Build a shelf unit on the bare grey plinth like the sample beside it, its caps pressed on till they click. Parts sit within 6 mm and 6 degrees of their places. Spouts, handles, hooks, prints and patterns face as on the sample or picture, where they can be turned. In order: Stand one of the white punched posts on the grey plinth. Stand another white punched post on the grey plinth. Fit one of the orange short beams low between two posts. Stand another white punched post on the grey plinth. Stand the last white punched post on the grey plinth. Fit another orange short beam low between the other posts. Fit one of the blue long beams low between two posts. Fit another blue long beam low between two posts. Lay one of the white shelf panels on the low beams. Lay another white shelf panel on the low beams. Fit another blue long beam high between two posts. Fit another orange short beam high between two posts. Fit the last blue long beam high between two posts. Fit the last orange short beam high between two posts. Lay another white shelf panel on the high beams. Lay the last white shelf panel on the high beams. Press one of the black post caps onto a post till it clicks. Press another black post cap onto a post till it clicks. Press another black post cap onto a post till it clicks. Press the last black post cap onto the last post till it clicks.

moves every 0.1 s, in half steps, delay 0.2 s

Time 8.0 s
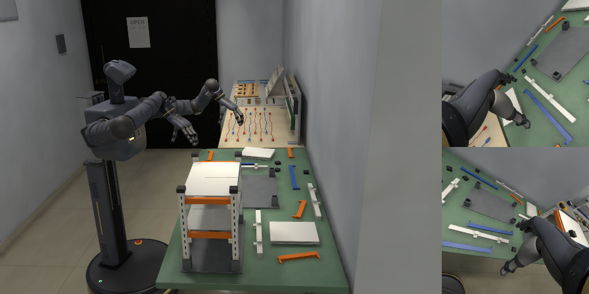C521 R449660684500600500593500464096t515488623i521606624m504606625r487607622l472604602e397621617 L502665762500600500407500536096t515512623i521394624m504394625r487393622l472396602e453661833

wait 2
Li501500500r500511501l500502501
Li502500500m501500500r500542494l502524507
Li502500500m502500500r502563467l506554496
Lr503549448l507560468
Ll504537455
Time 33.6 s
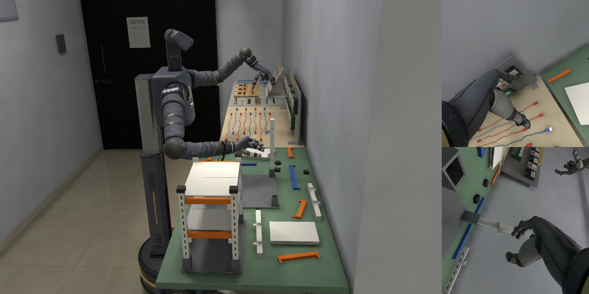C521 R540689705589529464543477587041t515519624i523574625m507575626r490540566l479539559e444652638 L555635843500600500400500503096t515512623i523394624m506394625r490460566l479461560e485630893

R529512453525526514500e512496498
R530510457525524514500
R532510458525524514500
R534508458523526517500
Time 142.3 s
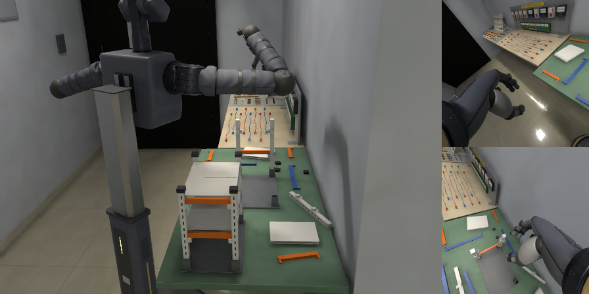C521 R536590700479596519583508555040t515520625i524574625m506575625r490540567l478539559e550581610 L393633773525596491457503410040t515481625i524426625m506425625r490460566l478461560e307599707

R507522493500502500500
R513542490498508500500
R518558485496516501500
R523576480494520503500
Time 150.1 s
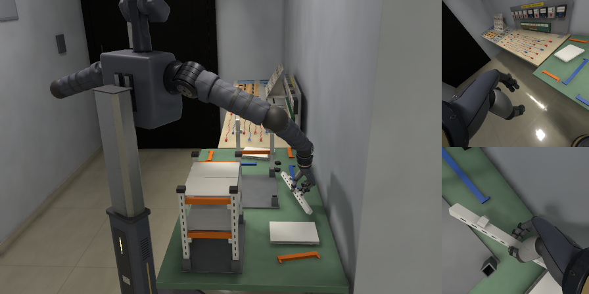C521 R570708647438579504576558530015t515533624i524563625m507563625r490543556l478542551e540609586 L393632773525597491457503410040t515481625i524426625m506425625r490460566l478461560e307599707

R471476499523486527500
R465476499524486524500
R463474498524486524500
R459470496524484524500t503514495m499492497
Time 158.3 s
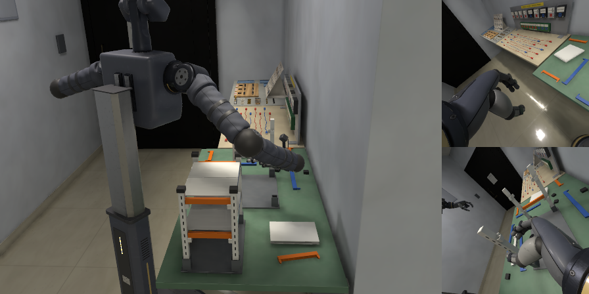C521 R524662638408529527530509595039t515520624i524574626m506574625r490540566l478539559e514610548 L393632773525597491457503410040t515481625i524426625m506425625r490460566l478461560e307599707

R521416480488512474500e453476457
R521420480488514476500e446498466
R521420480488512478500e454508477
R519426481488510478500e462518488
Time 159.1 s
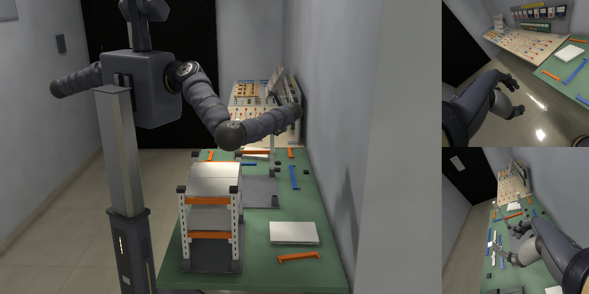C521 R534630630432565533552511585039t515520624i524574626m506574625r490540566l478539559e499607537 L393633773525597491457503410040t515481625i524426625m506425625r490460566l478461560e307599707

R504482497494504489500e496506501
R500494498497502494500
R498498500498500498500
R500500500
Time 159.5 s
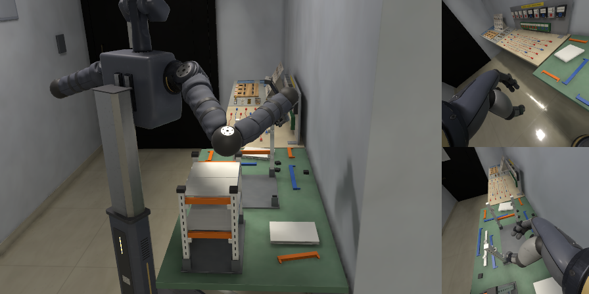C521 R535624629440573532557510582039t515520624i524574626m506574625r490540566l478539559e498609538 L393633773525597491457503410040t515481625i524426625m506425625r490460566l478461560e307599707

R500500500500500500500
R500502500
B500500499
R500500500 B500500496
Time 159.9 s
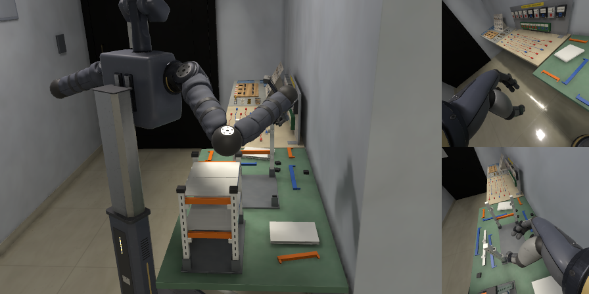C521 R535624629440573532557511582039t515520624i524574626m506574625r490540566l478539559e498609538 L393632773525597491457503410040t515481625i524426625m506425625r490460566l478461560e307599707

B500500491
B500500485
B500500480
R502500498 L502500500 B500500475
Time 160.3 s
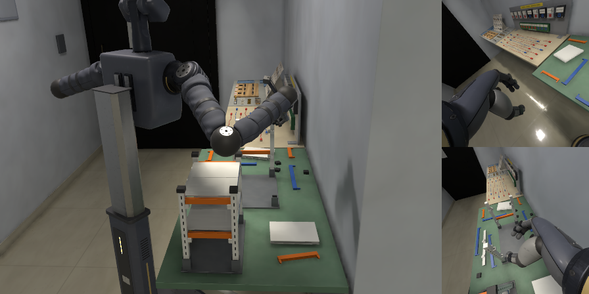C521 R535624627441573533558511581039t515520624i524574626m506574625r490540566l478539559e496609536 L395633773525596491455503411040t515481625i524426625m506425625r490460566l478461560e309599709

B500500471
B500500466
B500500461
B500500457
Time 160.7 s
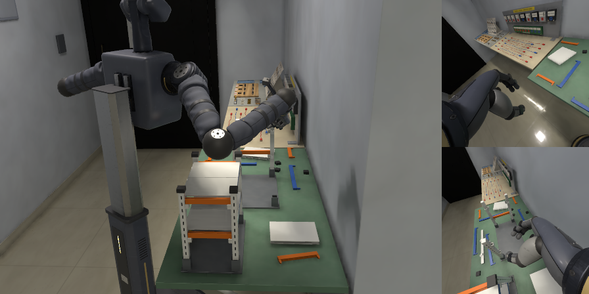C521 R535624617444573538564511576039t515520624i524574626m506574625r490540566l478539559e487609529 L407633774524597489448503414040t515481625i524426625m506425625r490460566l478461560e316599718

B500500453
R500500498 L502500500 B500500448
B500500444
B500500440
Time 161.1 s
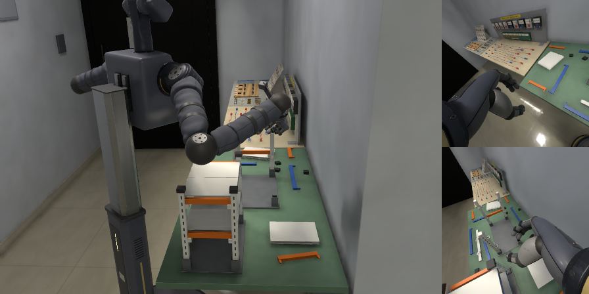C521 R532624601449573545574511567039t515520624i524574626m506574625r490540566l478539559e473609519 L427633774522596486437503422040t515481625i524426625m506425625r490460566l478461560e330599731

B500500437
B500500433
B500500430
B500500427
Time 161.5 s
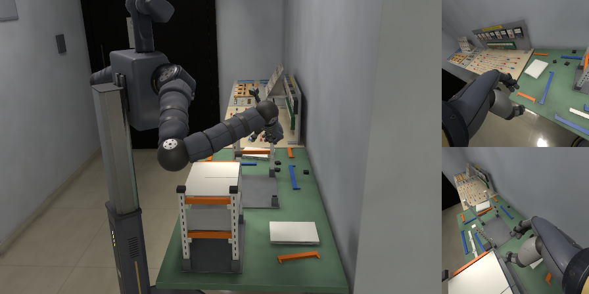C521 R525624579458573553585511552039t515520624i524574626m506574625r490540566l478539559e451609510 L454633769519597482424503435040t515481625i524426625m506425625r490460566l478461560e351599745

B500500425
L502498498 B500500423
B500500420
L500500500 B500500418
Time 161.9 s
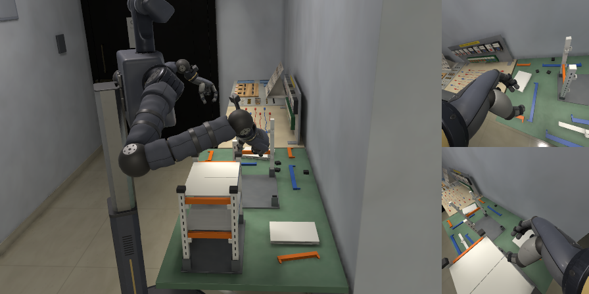C521 R512624555471573561594511532039t515520624i524574626m506574625r490540566l478539559e424609504 L484633756514597478412503453040t515481625i524426625m506425625r490460566l478461560e379598756

R498500498 B500500416
B500500415
B500500414
B500500414
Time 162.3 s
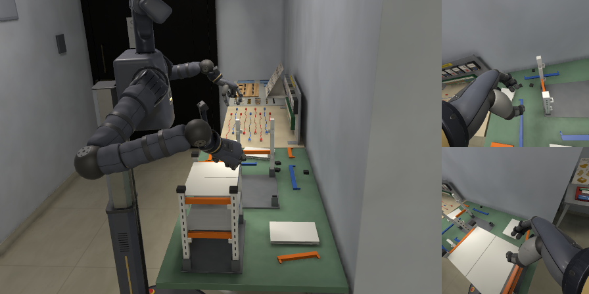C521 R490624533487573567599511507039t515520624i524574626m506574625r490540566l478539559e392609506 L514633734509597475403503477040t515481625i524426625m506425625r490460566l478461560e412598760

B500500413
B500500412
B500500412
B500500413
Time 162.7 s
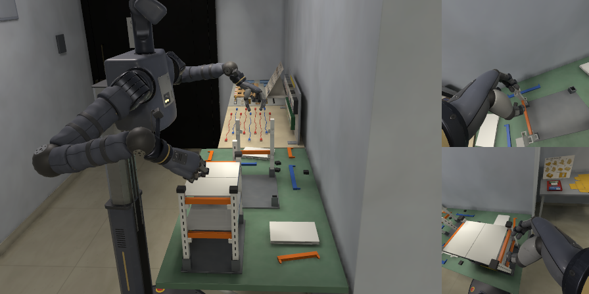C521 R463624516505573568598511481039t515520624i524574626m506574625r490540566l478539559e361609515 L538633705502597474400503503040t515481625i524426625m506425625r490460566l478461560e447598756

B500500415
B500500416
B500500417
B500500418
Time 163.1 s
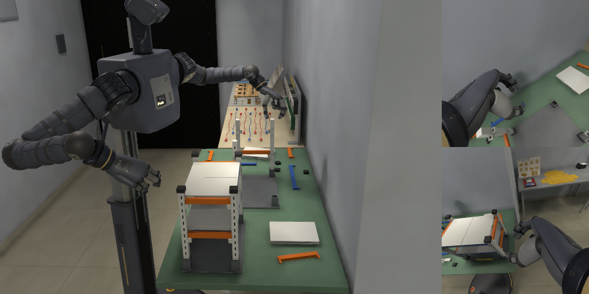C521 R433624507522573564590511457039t515520624i524574626m506574625r490540566l478539559e334609532 L554633670495597474404503528040t515481625i524426625m506425625r490460566l478461560e479598743

B500500420
B500500423
B500500425
B500500428
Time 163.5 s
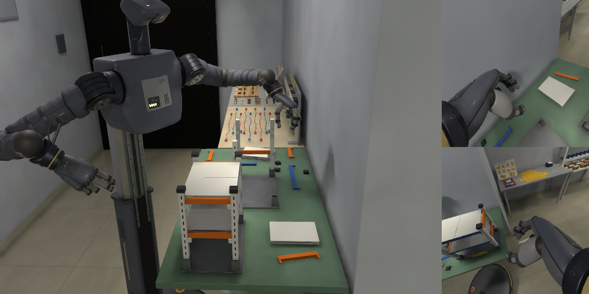C521 R399624506539573556575511434039t515520624i524574626m506574625r490540566l478539559e314609554 L560633630488597477415503553040t515481625i524426625m506425625r490460566l478461560e504598723

R502500500 B500500431
B500500435
B500500438
B500500441
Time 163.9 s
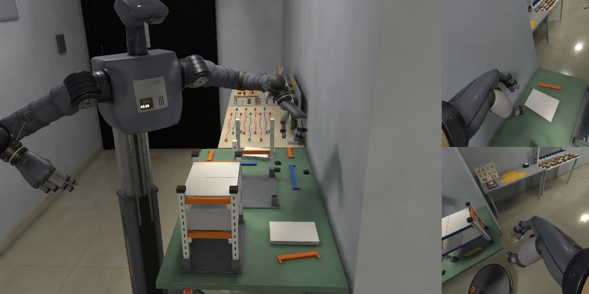C521 R377624510548573548561511422039t515520624i524574626m506574625r490540566l478539559e300609576 L558633603484597479427503568040t515481625i524426625m506425625r490460566l478461560e522598702

B500500445
L500500502 B500500450
B500500454
L500500502 B500500458
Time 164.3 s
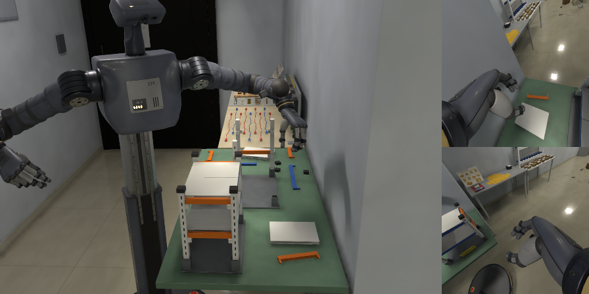C521 R355624519557573537545511411039t515520624i524574626m506574625r490540566l478539559e293609596 L550633575481597483441503581040t515481625i524426625m506425625r490460566l478461560e533598683

B500500463
R502500500 B500500468
B500500473
B500500477
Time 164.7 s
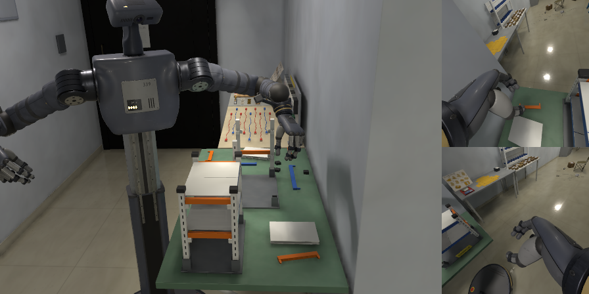C521 R343624527561573531534511407039t515520624i524574626m506574625r490540566l478539559e291609610 L543633560479597485451503587040t515481625i524426625m506425625r490460566l478461560e539599669

L500500502 B500500482
R502500500 B500500487
L502500502 B500500493
hold
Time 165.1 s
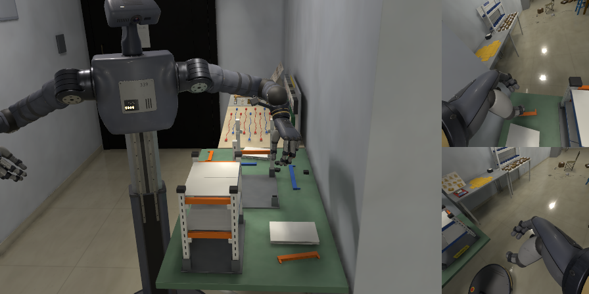C521 R338624531562573527529511405039t515520624i524574626m506574625r490540566l478539559e290609616 L540633553478597486456503590040t515481625i524426625m506425625r490460566l478461560e541599662

B495500500
L500500500 B487500500
R499498504 B477500500
B469500500
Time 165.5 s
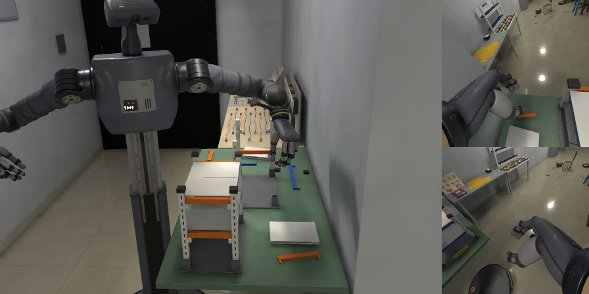C521 R338625532562573527529511405039t515520624i524574626m506574625r490540566l478539559e289609619 L539633553478597487456502590040t515481625i524426625m506425625r490460566l478461560e540599663

B461500500
B454500500
B448500500
B442500500
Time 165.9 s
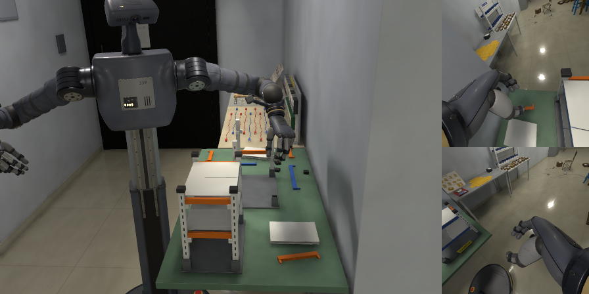C521 R334624546562573527529511405039t515520624i524574626m506574625r490540566l478539559e285609635 L535633568478597486456503590040t515481625i524426625m506425625r490460566l478461560e537599679

B437500501
B434500501
B431500500
B430500500
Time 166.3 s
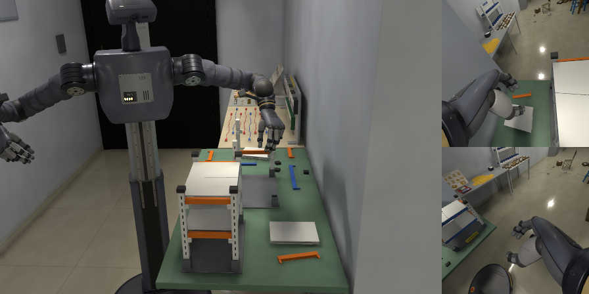C521 R328624571562573527529511405039t515520624i524574626m506574625r490540566l478539559e279609661 L530633593478597486456503590040t515481625i524426625m506425625r490460566l478461560e531599705

B430500500
B431500500
B433500500
B436500500
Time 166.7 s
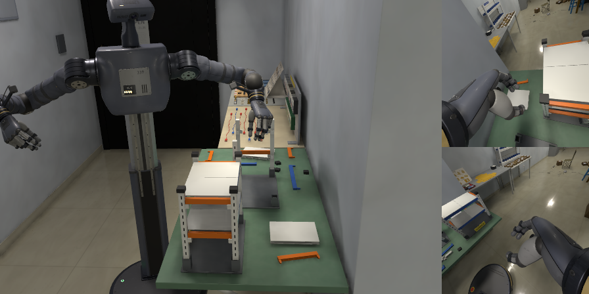C521 R321624601562573527529510405039t515520624i524574626m506574625r490540566l478539559e272609691 L523632623478596486456503590040t515481625i524426625m506425625r490460566l478461560e523599735

B440500500
B446500500
B452500500
B459500500
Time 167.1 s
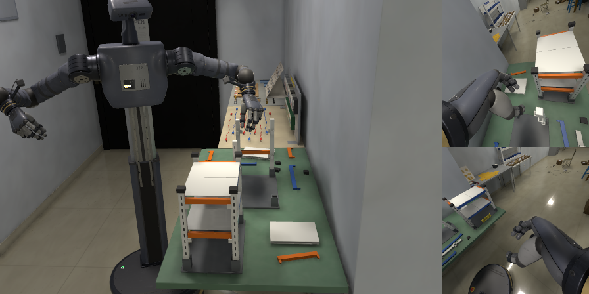C521 R315624628562573527529510405039t515520624i524574626m506574625r490540566l478539559e266609716 L516632650478596486456503590040t515481625i524426625m506425625r490460566l478461560e517599760

B467500500
B476500500
B484500500
B492500501
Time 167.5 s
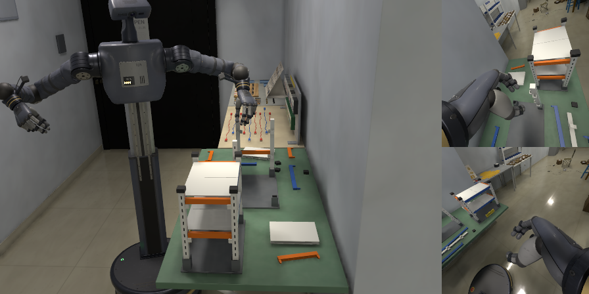C521 R311624645562573527529510405039t515520624i524574626m506574625r490540566l478539559e263609731 L512632666478596486456503590040t515481625i524426625m506425625r490460566l478461560e514599775

B498500503
B501500509
B501500516
B500500524
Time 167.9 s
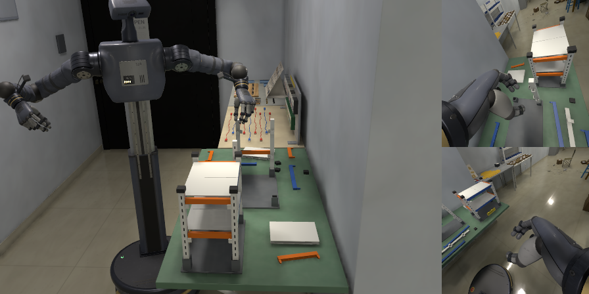C521 R311624647562573527529510405039t515520624i524574626m506574625r490540566l478539559e262609731 L512632669478596486456503590040t515481625i524426625m506425625r490460566l478461560e513599778

B500500531
R500498502 L501498506 B500500538
R502500500 B500500544
B500500550
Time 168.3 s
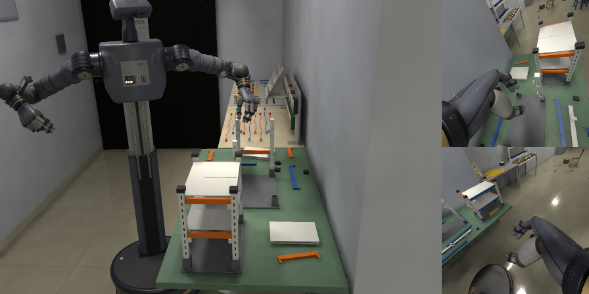C521 R319624641560573532536511407039t515520624i524574626m506574625r490540566l478539559e264609720 L518632679479597484449503586040t515481625i524426625m506425625r490460566l478461560e510599789

B500500555
B500500561
L501500504 B500500566
B500500570
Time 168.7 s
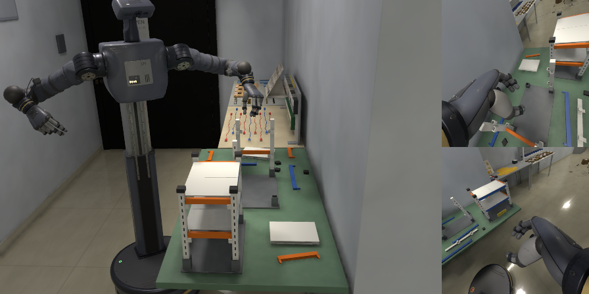C521 R336624631554573541550511414039t515520624i524574626m506574625r490540566l478539559e269609700 L526632700482597481436503577040t515481625i524426625m506425625r490460566l478461560e500599809

R502498500 B500500574
B500500577
B500500580
B500500582
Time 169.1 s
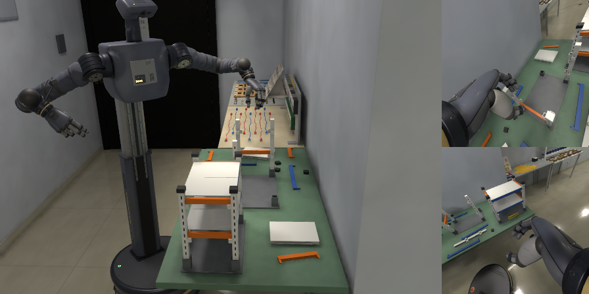C521 R361624623544573552568511427039t515520624i524574626m506574625r490540566l478539559e282609675 L532632732486596478421503561040t515481625i524426625m506425625r490460566l478461560e482599833

B500500584
B500500584
B500500584
B500500584
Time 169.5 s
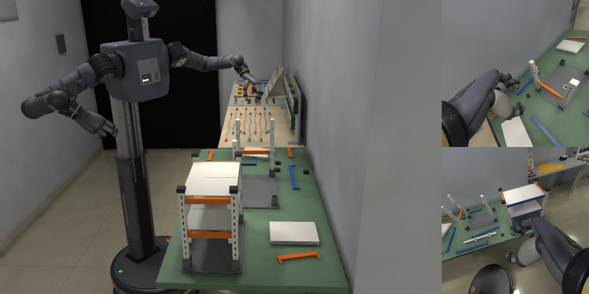C521 R391624621530573561584511446039t515520624i524574626m506574625r490540566l478539559e302609652 L530632769492596475408503540040t515481625i524426625m506425625r490460566l478461560e457599854

B500500583
B500500581
B500500578
B500500575
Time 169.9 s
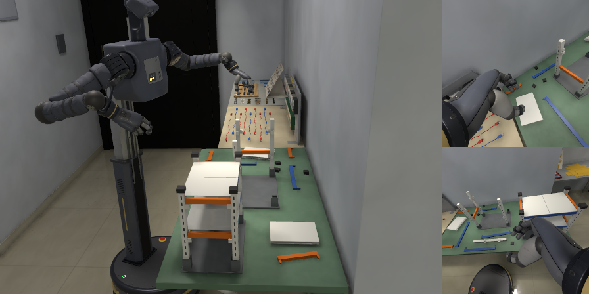C521 R422624626514573566594511469039t515520624i524574626m506574625r490540566l478539559e327609634 L519632804498596474401503516040t515481625i524426625m506425625r490460566l478461560e427599868

B500500572
B500500568
B500500563
B500500557
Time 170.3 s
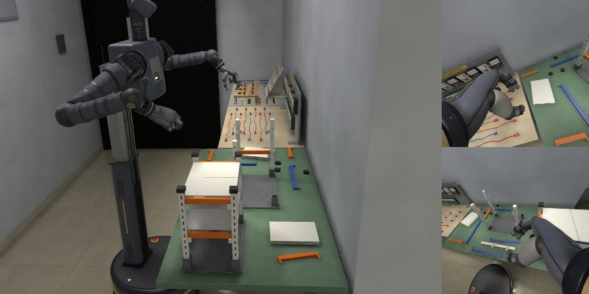C521 R447624637499573568599511491039t515520624i524574626m506574625r490540566l478539559e352609624 L502632832504596474400503493040t515481625i524426625m506425625r490460566l478461560e399599874

B500500551
R498500498 L500500498 B500500545
L502500498 B500500539
B500500533
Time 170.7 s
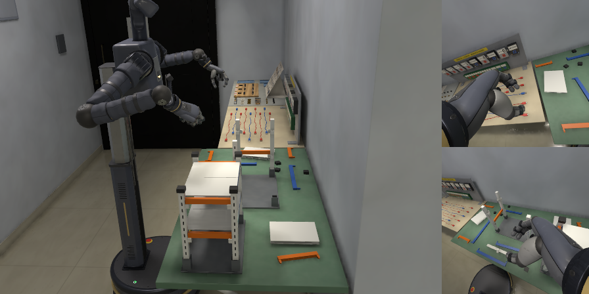C521 R464624649487573567599511507039t515520624i524574626m506574625r490540566l478539559e371609620 L486632850509596475403503477040t515481625i524426625m506425625r490460566l478461560e378599875

B500500526
B500500518
R498500498 L502500498 B500500511
hold
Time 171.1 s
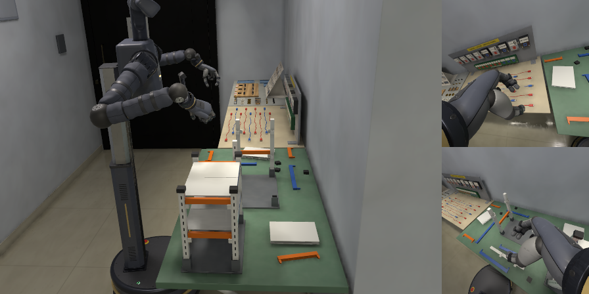C521 R472624657481573565598511517039t515520624i524574626m506574625r490540566l478539559e381609619 L475633860511596476405503467040t515481625i524426625m506425625r490460566l478461560e367599874

hold
B500500500
R500506500 L500504500
R500518500e500518500 L500518500e500518500
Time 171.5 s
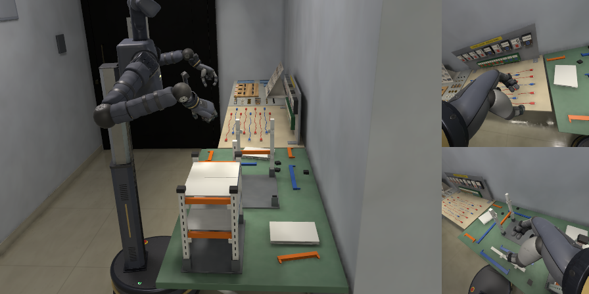C521 R473624657480573565598511518039t515520624i524574626m506574625r490540566l478539559e382609619 L474633860511597476406503467040t515481625i524426625m506425625r490460566l478461560e366599874

R500534500e500536500 L500536500e500536500
R500546500e500544500 L500548500e500546500
R500552500e498546502 L500552500e498544498
R500548500e498544502 L500548500e498542498
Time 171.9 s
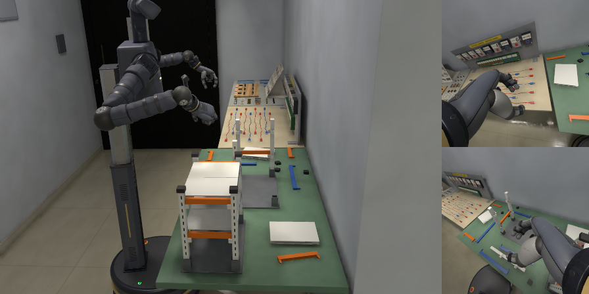C521 R473631658480573565598511518039t515520624i524574626m506574625r490540566l478539559e382615620 L474640860511597476406503467040t515481625i524426625m506425625r490460566l478461560e366605874

R500538500e500538500 L500538500e500540500
R500536500e502538498 L500536500e500538500
R500536500e502540498 L500536500e500540500
R500526500e504536497 L500526500e502538502
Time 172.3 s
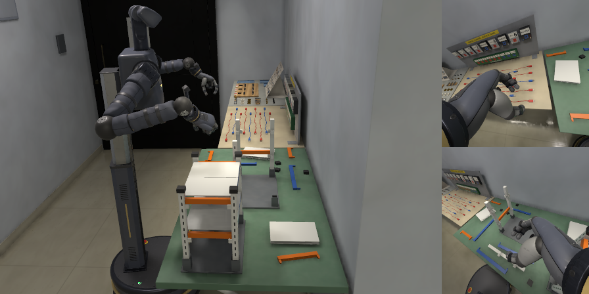C521 R473640657480573565598511518039t515520624i524574626m506574625r490540566l478539559e382624620 L474648860511596476406503467040t515481625i524426625m506425625r490460566l478461560e366614874

hold
hold
hold
hold
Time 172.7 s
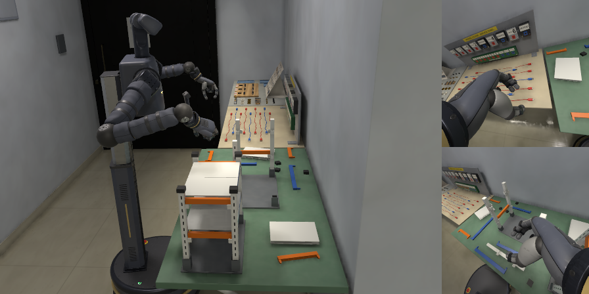C521 R473644657480573565598511518039t515520624i524574626m506574625r490540566l478539559e382629619 L474652860511597476406503467040t515481625i524426625m506425625r490460566l478461560e367619874

hold
R500502502496502499500
R499508506491502497500e498518511
R499526516487504496500e493532519
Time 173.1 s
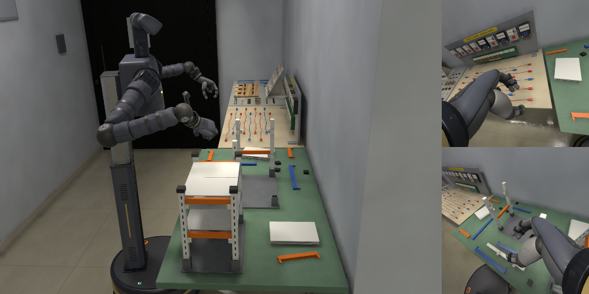C521 R473644658480574565598511518039t515520624i524574626m506574625r490540566l478539559e382629619 L474652860511597476406503467040t515481625i524426625m506425625r490460566l478461560e367619874

R498548527483506495500
R496568539479508493500
R495582545477508494500
R494588550477508494500
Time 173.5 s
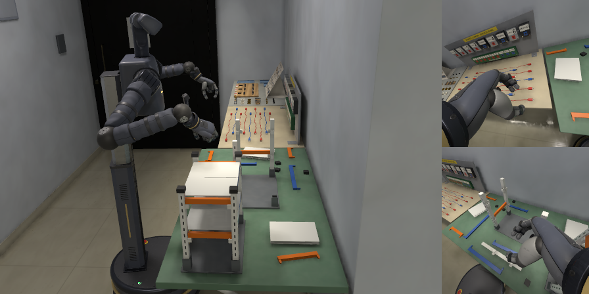C521 R473652661485581557599509513039t515520624i524574626m506574625r490540566l478539559e379634624 L474652860511597476406503467040t515481625i524426625m506425625r490460566l478461560e366619874

R496590549474508492500
R496590549472510492500
R496588549471510495500
R496588549471508495500
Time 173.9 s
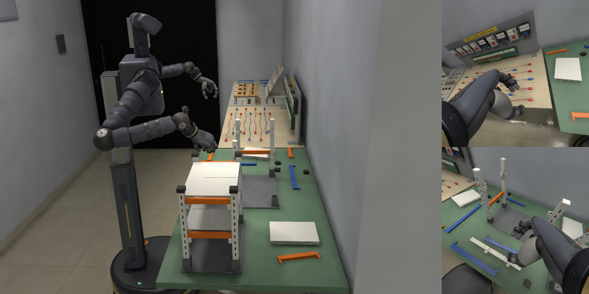C521 R472672672492591542600506506039t515520624i524574626m506574625r490540566l478539559e375638628 L474652860511597476406503467040t515481625i524426625m506425625r490460566l478461560e366619874

R498590549471508495500e495570568
R498592549473508496500e491576584
R496590549473508496500
R495586545471506497500
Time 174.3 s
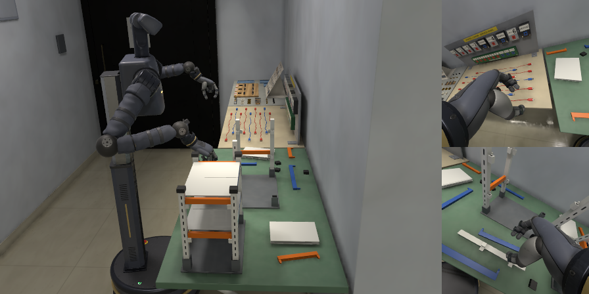C521 R472691682498597523600503498039t515520624i524574626m506574625r490540566l478539559e374651642 L474652860511597476406503467040t515481625i524426625m506425625r490460566l478461560e366619874

R498580539473506498500
R500566524480504499500
R500550510488502500500
R500532500494502499500
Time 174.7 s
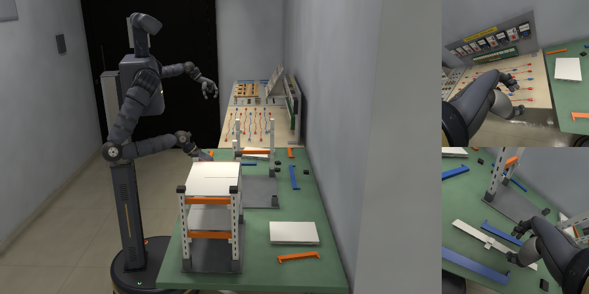C521 R471711691499600503600501493039t515520624i524574626m506574625r490540566l478539559e372662660 L474652860511597476406503467040t515481625i524426625m506425625r490460566l478461560e366619874

R500520498
R498510498
hold
hold
